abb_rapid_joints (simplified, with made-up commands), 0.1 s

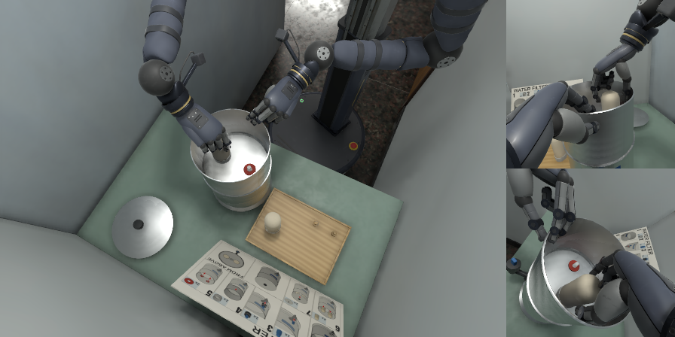R joints 64 7 -76 51 98 -64 -68, 572 50 293, 0 0 -100, -17 99 0, 35, tips 15 12 125, 15 81 125, 7 44 74, -10 40 66, -22 39 59. L joints -15 11 -35 116 -59 -45 95, 458 69 304, 65 -30 -70, -74 -47 -48, 0, tips 14 -38 124, 21 -54 126, 6 -53 125, -10 -43 56, -22 -42 51. Torso joints 940. Base. Camera 690 396 995, -18 -30 -94, -75 66 -6
T_ROB_R: MoveAbsJ [64.1,6.8,-76.0,51.1,97.7,-63.8,-67.5], v10, fine, tool0;
T_ROB_R: g_MoveTo 35.4;
T_ROB_R: Set_thumb [15.0,12.1,124.6];
T_ROB_R: Set_index [14.6,81.3,125.4];
T_ROB_R: Set_middle [6.5,43.9,74.3];
T_ROB_R: Set_ring [-9.9,39.9,66.1];
T_ROB_R: Set_little [-21.7,39.1,59.1];
T_ROB_L: MoveAbsJ [-14.6,11.2,-35.2,116.0,-58.5,-45.3,95.3], v10, fine, tool0;
T_ROB_L: g_MoveTo 0.2;
T_ROB_L: Set_thumb [14.0,-38.2,124.2];
T_ROB_L: Set_index [21.3,-53.7,126.0];
T_ROB_L: Set_middle [6.0,-53.0,124.6];
T_ROB_L: Set_ring [-9.9,-42.6,55.8];
T_ROB_L: Set_little [-22.0,-42.0,51.0];
Set_torso [939.6];
Set_base [0.0,0.0,0.0];

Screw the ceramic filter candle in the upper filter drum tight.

T_ROB_R: MoveAbsJ [64.2,6.7,-76.1,50.9,97.5,-63.8,-67.5], v10, fine, tool0;
T_ROB_R: Set_thumb [15.4,11.7,124.6];
T_ROB_R: Set_index [14.5,81.1,125.4];
T_ROB_R: Set_middle [6.6,43.9,74.4];
T_ROB_R: Set_ring [-9.9,39.8,66.1];
T_ROB_R: Set_little [-21.2,39.5,58.8];
T_ROB_L: MoveAbsJ [-14.7,11.1,-35.2,115.6,-59.5,-45.1,96.0], v20, fine, tool0;
T_ROB_L: g_MoveTo 0.0;
T_ROB_L: Set_thumb [19.3,-60.4,115.0];
T_ROB_L: Set_index [20.2,-37.5,119.3];
T_ROB_L: Set_middle [5.2,-45.2,120.1];
T_ROB_L: Set_ring [-10.0,-42.8,55.4];
T_ROB_L: Set_little [-21.7,-42.0,51.1];
Set_base [0.2,0.0,0.0];
